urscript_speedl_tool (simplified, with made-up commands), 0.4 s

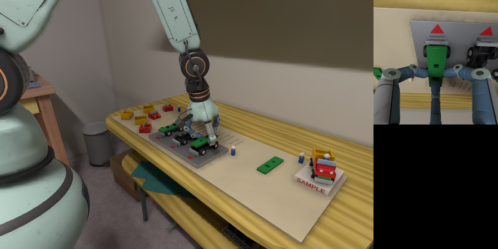R 61 323 609, 18 97 16, -24 -12 96, 25, tips 0 -23 133, 21 12 133, -12 7 129. Base. Camera 384, -1 41 91, 100 2 0

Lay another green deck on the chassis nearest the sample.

speedl(in_tool([0.005, -0.003, 0.025, 0.00, 0.00, 0.00]), a=5)
rq_move(238)
set_thumb([0.000, 0.000, 0.000])
set_index([0.000, 0.000, 0.000])
set_middle([0.000, 0.000, 0.000])
set_base([0.000, 0.000, 0.000])
